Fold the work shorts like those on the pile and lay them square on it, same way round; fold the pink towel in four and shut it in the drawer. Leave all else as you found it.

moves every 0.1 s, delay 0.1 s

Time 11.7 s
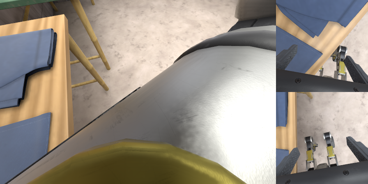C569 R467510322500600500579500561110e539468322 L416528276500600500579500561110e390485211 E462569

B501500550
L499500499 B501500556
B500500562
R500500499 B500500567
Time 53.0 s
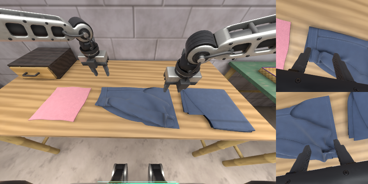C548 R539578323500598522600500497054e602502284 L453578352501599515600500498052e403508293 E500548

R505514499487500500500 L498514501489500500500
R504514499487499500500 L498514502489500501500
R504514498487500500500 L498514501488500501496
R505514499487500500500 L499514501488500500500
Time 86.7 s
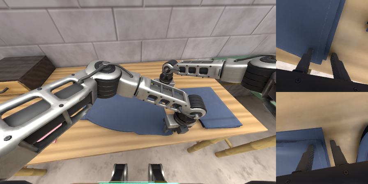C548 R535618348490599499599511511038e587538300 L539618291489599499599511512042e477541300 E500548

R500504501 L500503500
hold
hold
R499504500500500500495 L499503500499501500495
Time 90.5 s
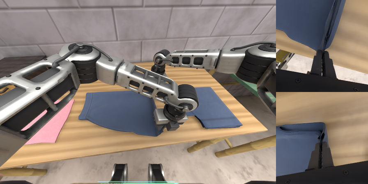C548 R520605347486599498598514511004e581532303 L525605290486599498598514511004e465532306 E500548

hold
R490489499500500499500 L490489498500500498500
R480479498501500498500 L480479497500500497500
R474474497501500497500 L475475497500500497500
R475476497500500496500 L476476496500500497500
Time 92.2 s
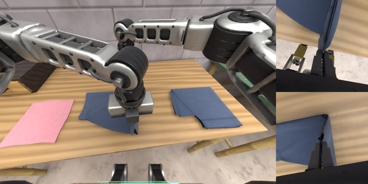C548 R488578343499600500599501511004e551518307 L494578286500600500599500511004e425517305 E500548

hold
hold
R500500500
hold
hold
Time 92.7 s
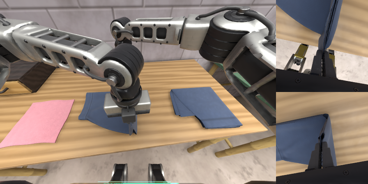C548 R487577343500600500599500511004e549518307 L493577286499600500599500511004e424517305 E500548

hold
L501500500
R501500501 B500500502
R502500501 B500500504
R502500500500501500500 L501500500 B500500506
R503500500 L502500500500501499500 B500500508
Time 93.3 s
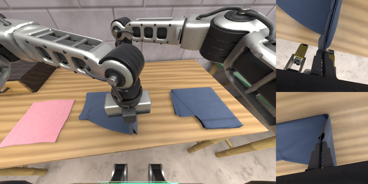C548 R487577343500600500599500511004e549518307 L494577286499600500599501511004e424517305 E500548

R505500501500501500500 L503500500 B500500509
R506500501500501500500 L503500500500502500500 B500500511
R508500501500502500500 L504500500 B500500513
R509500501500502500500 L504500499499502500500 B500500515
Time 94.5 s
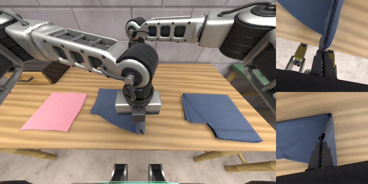C548 R500577344500600500600500501004e561516306 L500578286500600500600500500004e431517307 E500548

R519500500500505500500 L510500499500504500500 B500500524
R520499499500505499500 L510500499500505500500 B500500524
R520499499500504499500 L510499499500505500500 B500500525
R520500499501504500500 L511499499500505500500 B500500525
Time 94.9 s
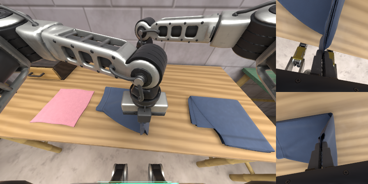C548 R508577343500600500600500494004e569515305 L505578286500600500600500494004e436518307 E500548

R521500498500505500500 L511500498500505500500 B500500525
R521500498500505500500 L511500498500505500500 B500500524
R520500497500505500500 L511500498500504500500 B500500524
R520500497500505500500 L511500498499504499500 B500500524
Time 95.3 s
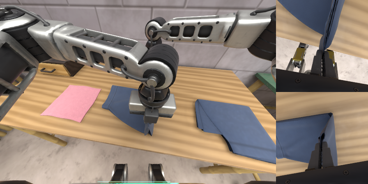C548 R517577343500600500599500487004e577515303 L509578285499600500599501486004e441518308 E500548

R520500497500505499500 L510500498499505499500 B500500523
R520500497500504499500 L510500498500505500500 B500500522
R519500496500504500500 L510500497500504500500 B500500521
R519500496500504500500 L510499497500504500500 B500500520
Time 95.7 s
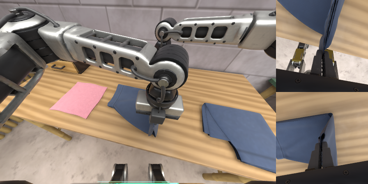C548 R525578341500600500598500480004e584514300 L514578285500600500598500480004e446518308 E500548

R517500496500504500500e514496492 L509499497500504500500 B500500519
R516499496500504500500 L508500497500504500500 B500500518
R516499496500504500500 L508500497500504500500 B500500516
R515500496500504500500 L508500497500504500500 B500500515
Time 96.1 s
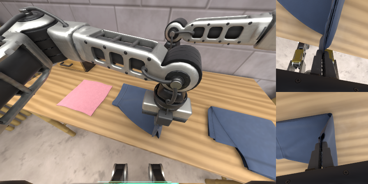C548 R533577339500600500597500474004e591513297 L518577284500600500597500474004e450518308 E500548

R513500496500503500500 L507500498500503500500 B500500513
R511500496500503499500 L506500498500503500500 B500500511
R511500497500503499500 L505500498 B500500509
R510500497500502500500 L505500498500502500500 B500500508
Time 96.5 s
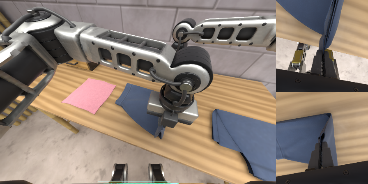C548 R539577337500600500595500469004e596513294 L521577283500600500595500469004e453518307 E500548

R508500498500502500500 L504500498500502500500 B500500506
R506500498 L503500498500502500500 B500500504
R505500498500501500500 L503500499 B500500502
R505500499500501500500 L502500499499501499500
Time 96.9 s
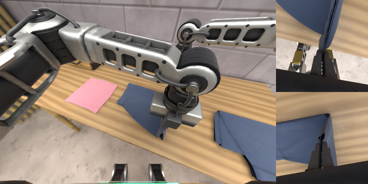C548 R542577336500600500594500466004e598514292 L523577282499600501594501466004e455518307 E500548

R504500499 L502499499
L501499499500501500500
hold
R501500500
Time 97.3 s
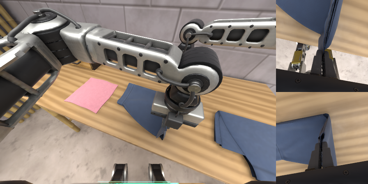C548 R543577336500600500594500466004e600514291 L523577282500600500594500465004e456519307 E500548

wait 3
R500500500 L500500500
hold
R495503502500500499500 L495503501
R487508505499500498500 L486508504499500498500
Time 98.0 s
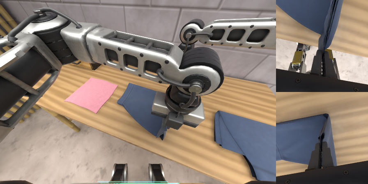C548 R544577336500600500594500465004e600514291 L523577282500600500594500465004e456518307 E500548

R480512507499500496500 L480512507498500496500
R478513508499500496500 L478514508498500496500
R479514507499501496500 L478514507499500496500
R479515507499501496500 L479515507499500496500
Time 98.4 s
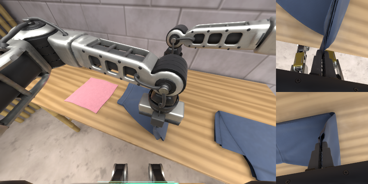C548 R536582339505600498594495465004e592515297 L515583285505600498593495465004e446522308 E500548

R479517508499500496500 L479516507498500496500
R479518508499500497500 L479518507498500497500
R479519508499500497500 L479519508499500497500
R479520508499500496500 L479520507499500496500
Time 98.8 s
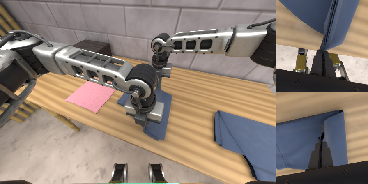C548 R526590342510599496593489465004e580519303 L506590288510599496593489465004e433527308 E500548

R480520508499500496500 L479520507498500496500
R481519507499500496500 L480520507498500496500
R482517507500500497500 L482517506499500497500
R483515506500499497500 L483515506499500497500
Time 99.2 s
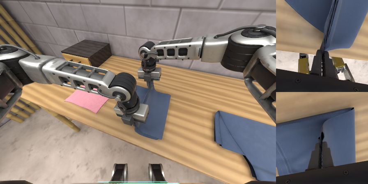C548 R518598345516599493592483465004e567524307 L498598291516599494592483465004e420533305 E500548

R485513506499499497500 L484513506499500497500
R486513506499500497500 L484513506499500497500
R486512505499500497500 L485512505499500497500
R487510505500500497500 L486510505499500497500
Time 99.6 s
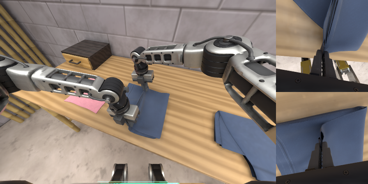C548 R512604347520598492591479466004e555530308 L491604294520598493591479465004e410537300 E500548

R491507503500500498500 L490507503499499498500
R496503502 L495503501
hold
L500500500
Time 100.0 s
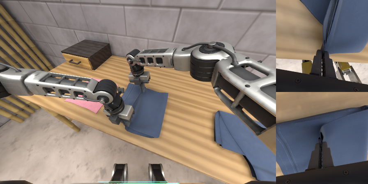C548 R508607349522597492591476466004e548533307 L488607295523597492591476466004e404539297 E500548

R500500500
R500500500500500499500
hold
hold
R494502502499500499500 L494503502499501498500
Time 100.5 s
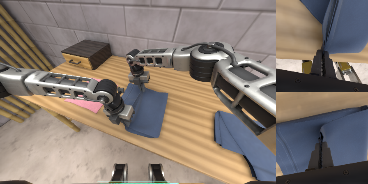C548 R508607349523597492591476466004e548533307 L488607295522597492591476466004e405539297 E500548

R489505505499500497500 L488507504499501497500
R486507506499500496500 L486509504498500497500
R488507505499500497500 L488509504498500497500
R491507504500500498500 L490509503499500497500
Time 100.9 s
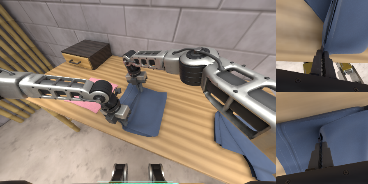C548 R505608350526596490590472466004e539536306 L484609296525596490590473466004e400540293 E500548

R492508503 L491510503
R493509503 L493511502
R495509502 L495510501499500499500
R497506501 L496506501
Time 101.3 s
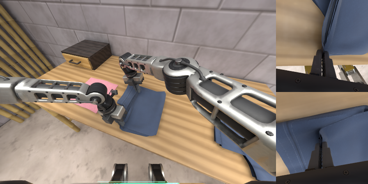C548 R501612352527596490590471466004e528541302 L480613298528595490589470466004e396542290 E500548

hold
hold
hold
hold
hold
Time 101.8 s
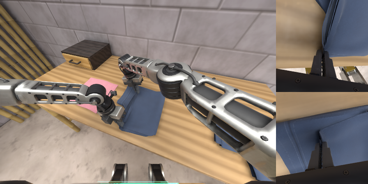C548 R500613352527596490590471466004e526543300 L479615298529595489589469467004e395542289 E500548

R499500501501500502510 L499500500501500502510
R497500502501500504520 L498500501502500504520
R496500502501500504500 L496500502502500504500
R493500501502500505500 L494500502501500504500
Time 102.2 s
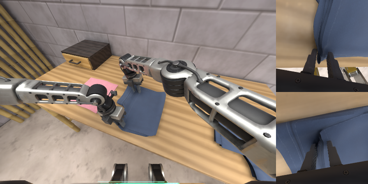C548 R499613352524597491590474466024e528542301 L479615298525596491590473466024e396542290 E500548

R491500503503500506500 L491500503502500506500
R489500504503500507500 L489500505503500507500e503492504
R486500505502500508500 L487500505503500507500
R485500506503500509503 L485500505502500507503
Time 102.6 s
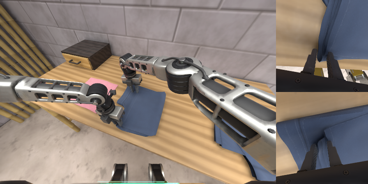C548 R495613353515599495592484465024e532541303 L475615300517598494592482466024e397540291 E500548

R487501505503500508500 L486499505502500507500
R490498504503500508503 L490498504503500508503
R494490502502500506500 L496490502503500507500
R500481501501500504503 L501481500502500505503
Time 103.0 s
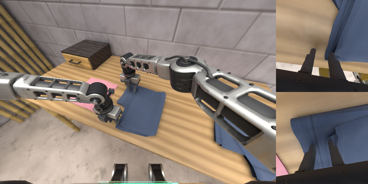C548 R490612355504600499594496465030e534540304 L470614302507600498593493465030e398538292 E500548

R503474498501500502500 L504473498501500504500
R505471498501500502503 L506470497501500504503
R509474497501500503500 L510474497501500504500
R513479496500500503503 L515481496501500504503
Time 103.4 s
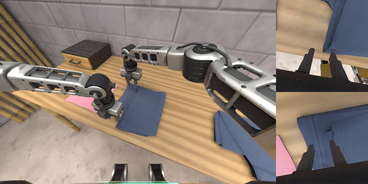C548 R492601355500600501594500465036e543533307 L471603301500600500594500465036e400533295 E500548

R520483495500500503500 L521484495501500503500
R526484494501500502500e536482501 L527485494501500502500
R533486492501500502500 L533487492501500503500
R538488490500500503505 L539489490501500503505
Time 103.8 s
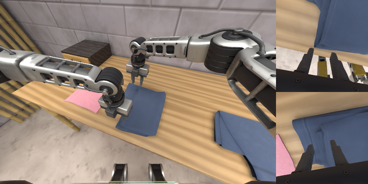C548 R501594353496600502594505465039e557526308 L481596298496600502594504465039e410529301 E500548

R545491489500500503500 L544492490501500503500
R544492489501500503500 L543495490e552495512
R528496493e530495491 L528498493500500501500e533496506
R510499497
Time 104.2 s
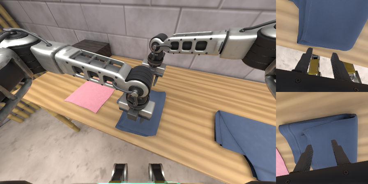C548 R518589348491600504593509465044e578521304 L498592294492600503593509465044e431525308 E500548

hold
L499501500
hold
hold
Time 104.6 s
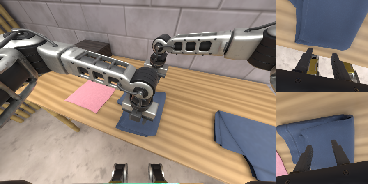C548 R519590348492600503593509465044e580521303 L499593294492600503593509465044e434526308 E500548

R516505497500500501504 L515506499501500501503
R533511494500500501508 L530512498501500501506
R540514493500500502500 L537515496500500502500
R535514493500500502504 L533514497500500502503
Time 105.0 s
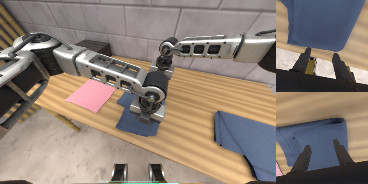C548 R528593346491600504593510465052e586522300 L507596293491599504593510465050e441528309 E500548

R528514494501500501500 L527514497501500501500
R524515494501500501504 L523515498501500501503
R518516496500500502500 L518515499501500501500
R513516498500500502500 L512515499
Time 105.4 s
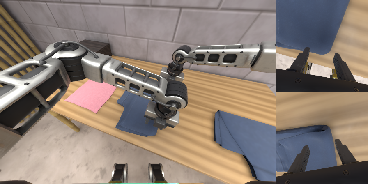C548 R540599343488599505593513465060e597525295 L519602292488599504593513466056e456532308 E500548

R506517499 L506515499
R502518499 L503515500500500500500
R500518500 L502515500
R501519500 L501515500
